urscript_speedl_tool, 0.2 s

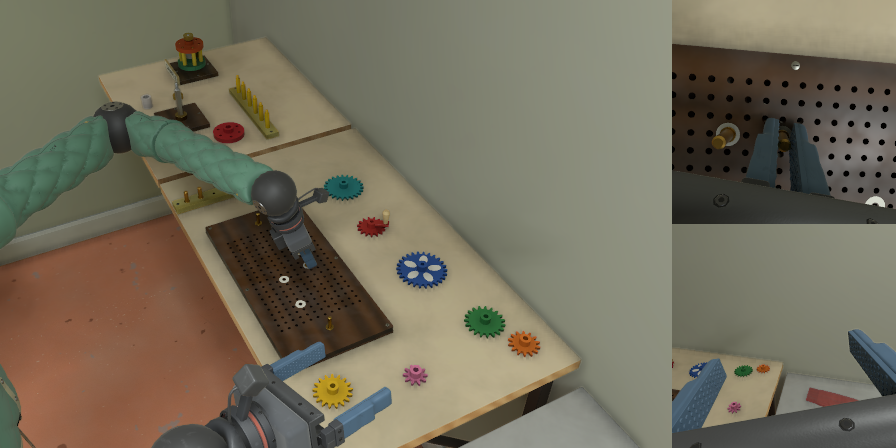R 18 697 537, 78 7 63, 62 -24 -74, 110. L -48 1086 1142, 31 94 11, 33 0 -94, 12. Base. Camera 1121, 1 65 76, 100 -1 0

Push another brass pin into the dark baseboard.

speedl(in_tool([0.000, 0.000, 0.000, 0.00, 0.00, 0.00]), a=5) # right
rq_move(0) # right
speedl(in_tool([0.003, -0.001, -0.003, 0.00, 0.00, 0.00]), a=5) # left
rq_move(200) # left
set_base([0.000, 0.000, 0.00])
